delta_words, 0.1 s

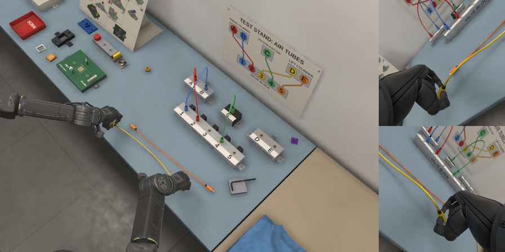R -47 1195 461, 6 100 -7, 71 0 70, 3, tips 15 28 90, 16 50 91, 5 37 54, -8 36 48, -18 35 44. L -306 1191 718, -4 100 4, -70 0 -72, 3, tips 14 -28 90, 15 -50 92, 6 -38 54, -9 -35 48, -18 -35 43. Base. Camera 1235, -1 86 51, 100 1 0

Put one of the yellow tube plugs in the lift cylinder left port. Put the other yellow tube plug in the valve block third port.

R right 2 up 15 away 2 tipaway 9 cw 1 tipleft 8 close 3t500503499i501497499m500500500r500500500l500500500 L right 14 up 16 near 15 tipnear 9 ccw 2 tipright 10 close 3t500496498i500504498m500500500r500500500l500500501 B500500500
